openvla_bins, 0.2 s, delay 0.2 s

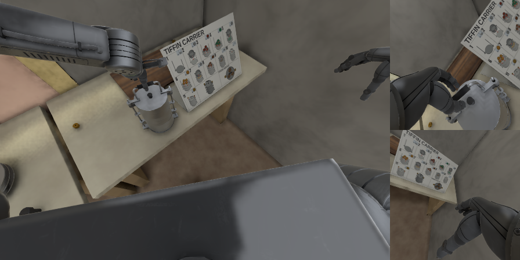R 411 -126 376, 0 46 89, -17 -88 45, 81, tips 13 -11 103, 18 89 104, 3 90 105, -11 90 102, -24 88 86. L -172 -159 492, -1 45 89, 37 83 -42, 29, tips 13 -18 105, 20 -60 105, 5 -60 106, -8 -32 54, -18 -32 47. Base. Camera 614, 0 -46 -89

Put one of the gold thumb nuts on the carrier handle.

128 128 128 128 128 128 255 128 128 128 128 128 128 128 128 128 128 128 128 128 128 128 128 125 120 128 128 128 96 128 128 128 128 128 128 128 128 128 128 128 129 128 128 129 128 128 128
